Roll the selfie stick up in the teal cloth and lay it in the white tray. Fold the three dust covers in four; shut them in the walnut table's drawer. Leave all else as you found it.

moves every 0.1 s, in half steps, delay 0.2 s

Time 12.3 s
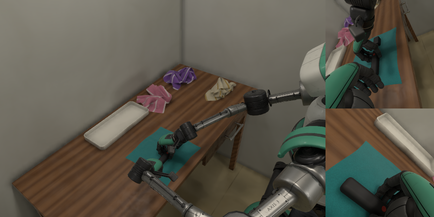C537 R497723452500600500416500554025t515527624i522567625m504566625r488565622l472563610e596665475 L489705403500600500477500403040t515481624i521426625m504426625r488425622l473423609e543653327

Ri501501500m500501500r500501500
Rt500499500i500502500m500502500r500502500l500502500
Rt499499500i500502500m500503500r500503500l500503500
Rt499497500i500503500m500503500r500504500l500504500
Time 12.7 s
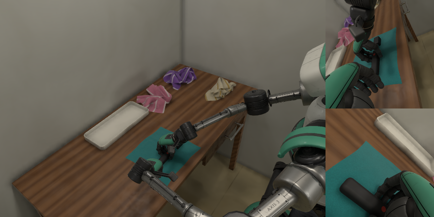C537 R497723452500600500416500554028t515524625i522568625m504567626r488566622l472564610e596665475 L489705403500600500477500403040t515481624i521426625m504426625r488425622l473423609e543653327

Rt500493500i500507500m500507500r500509500l500511500
Ri499506500l500511500
Rt500497499i499503500
hold
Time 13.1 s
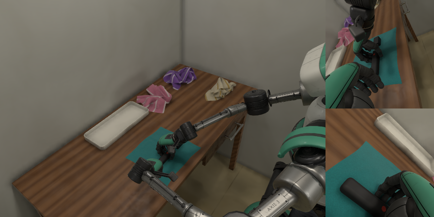C537 R497723452500600500416500554041t515519625i522575625m504574626r488574622l472575610e596665475 L489705403500600500477500403040t515481624i521426625m504426625r488425622l473423609e543653327

hold
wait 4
R500490500 L500500500
R500482500e497484510
R502472501e496474516 L501502503
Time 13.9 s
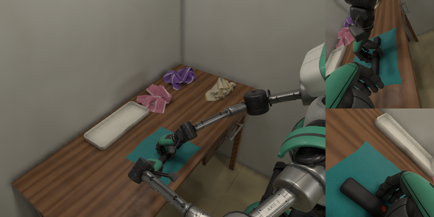C537 R497723452500600500416500554042t515518624i521575625m504575626r488576622l472578610e596665475 L489705403500600500477500403040t515481624i521426625m504426625r488425622l473423609e543653327

R502464501e495470518 L502502505500502500500
R503462499500496500500e495470520 L502504505
R506468501500492500500e501478526 L503504506500502500500
R513476505500486500500 L506504510500502500500
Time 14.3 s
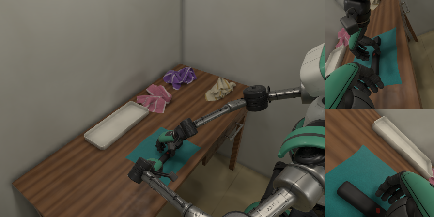C537 R497718452500600500416500554042t515518624i521575625m504575626r488576622l472578610e595661478 L489706404500600500477500403040t515481624i521426625m504426625r488425622l473423609e543653327

R519486506500478500500 L508504514500504500500
R525494509498472499500 L508506518500504500500
R528500511498470499500 L511506522500504500500
R528502511500468500500 L511508525500504500500
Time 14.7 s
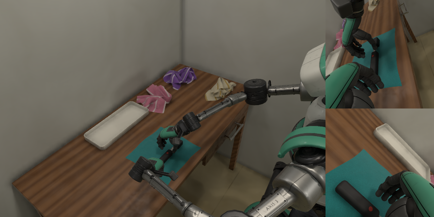C537 R500712453500600501410499544042t515518624i521575625m504575626r488576622l472578610e596658485 L490707406500600500475500403040t515481624i521426625m504426625r488425622l473423609e542654328

R529502509500468500500 L513508526499504502500
R529502509498468499500 L514508524500504500500
R529502509499468497500 L514506524500504500500
R529502509501468498500 L514508524500506500500
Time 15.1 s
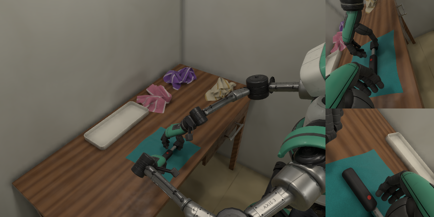C537 R506712455499600500402499522042t515518624i521575625m504575626r488576622l472578610e602660496 L492709411500600500472500404040t515481624i521426625m504426625r488425622l473423609e541655331

R529502509500468500500 L513508526
R529502509498468499500 L513508526500504500500
R528500511498468499500 L511506525500504500500
R528500511498468499500 L512506523500504500500
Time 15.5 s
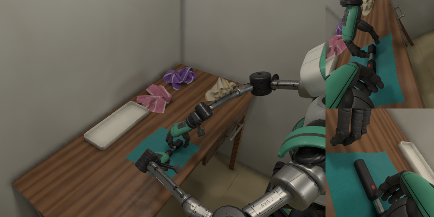C537 R512713457500600501400500498042t515518624i521575625m504575626r488576622l472578610e608661505 L495710416500600500468500405040t515481624i521426625m504426625r488425622l473423609e540657333

R529502509498468499500 L512508520500504500500
R529502509500468500500 L510510519500504500500
R529500509501468498500 L509512517
R528502511499468497500 L506516510
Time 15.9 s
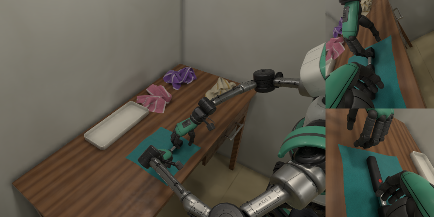C537 R520713459500600500404500471042t515518624i521575625m504575626r488576622l472578610e616661512 L498712422500600500465500406040t515481624i521426625m504426625r488425622l473423609e539659337

R527502509498468499500 L503518506
R524506507500472500500 L504518505
R519512506500478500500 L504516505
R512518502500486500500 L503516504500502500500e498500503
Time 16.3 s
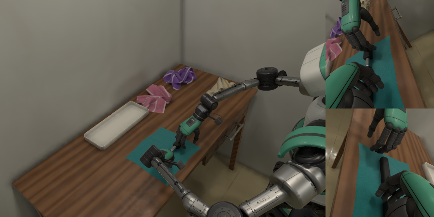C537 R525714461500600500413500451042t515518624i521575625m504575626r488576622l472578610e619661515 L499716424500600500464500407040t515481624i521426625m504426625r488425622l473423609e539660338

R506522501501492498500 L503518504
R505524498501494498500 L501516503
R504522497500494500500 L503516504
R504520497500494500500 L501512503
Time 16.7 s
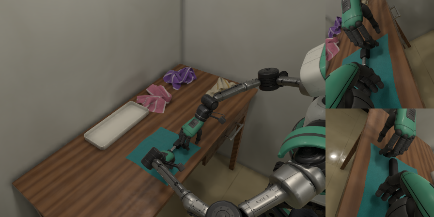C537 R528717462500600500419500441042t515518624i521575625m504575626r488576622l472578610e621663516 L500719425500600500464500407040t515481624i521426625m504426625r488425622l473423609e538661339

R503516499 L502508501
R503510499500498500500 L502504501
R501504498
hold
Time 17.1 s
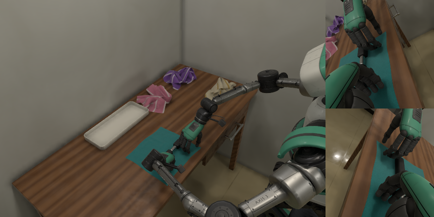C537 R528722462500600500422500438042t515518624i521575625m504575626r488576622l472578610e621665515 L500722426500600500464500407040t515481624i521426625m504426625r488425622l473423609e539662340

R500500500
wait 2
R500500500 L500500500
R500504500 L500504500
R501510498 L500510500
R501510498 L500510500
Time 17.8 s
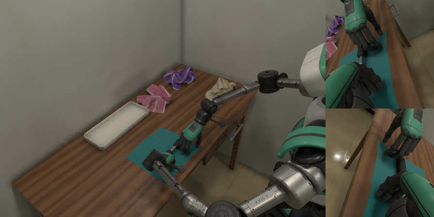C537 R528722462500600500422500438042t515518624i521575625m504575626r488576622l472578610e621665515 L500723426500600500464500407040t515481624i521426625m504426625r488425622l473423609e539662340

R500506500 L500506500
R502506501t500500501m500501500 L500504500
Ri500501500 L500506500
L500506500
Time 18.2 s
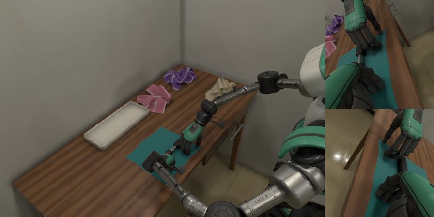C537 R528724461500600500422500438041t515518624i521575625m504575625r488576622l472578610e621666514 L500724426500600500464500407040t515481624i521426625m504426625r488425622l473423609e539663340

L500506500
L500504500
Rm500501500 L500504500
L500506500
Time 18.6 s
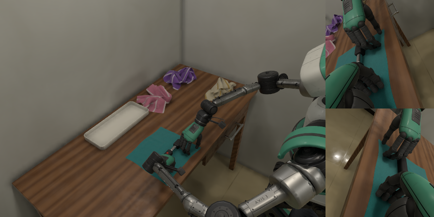C537 R528724461500600500422500438041t515519625i521575625m504575625r488576622l472578610e621666514 L500726426500600500464500407040t515481624i521426625m504426625r488425622l473423609e539664340

hold
Rt500499500
hold
Rt501498500
Ri501500501 Li500499501
Rt501502500i500498501m500498501r500497500l500499500 Lt500498500i500502500m500502500r500503500l500504500
R498506499t500505500i500495500m500496500r500494500l500497500 L500506500t500495500i500504500m500505500r500505500l500506500
R498506499i500494500m500495500 L501506503i500505500r500505500l500506500
R498506499t500505500i500493500m500494500r500494500l500497500 L503506504500500500500m500505500r500505500l500505500
R498506499t500505500m500495500r500494500l500496500 L503506504t500496500i500505500m500505500r500505500l500505500
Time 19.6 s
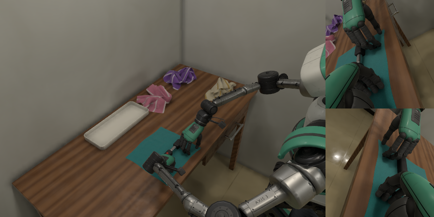C537 R528724461499600500422499438037t515521625i521573626m504573625r488572622l472576610e621666514 L500726426500600500464500407037t515480624i521428625m504429625r488429622l473428609e539664340

R498506499i500493500m500495500r500494500 L501506503t500496500i500505500m500505500r500505500l500505500
R498506499t500505500i500492499m500495500r500494500l500496500 L501506503t500495500i500505500m500505500r500505500l500505500
R498508499t500505500i500491499m500495500r500494500l500495500 L501506503t500495500i500506500m500505500r500505500l500505500
R497508501t500505500i500491499m500495500r500494500l500495500 L501506503t500495500i500506500m500505500r500505500l500504500
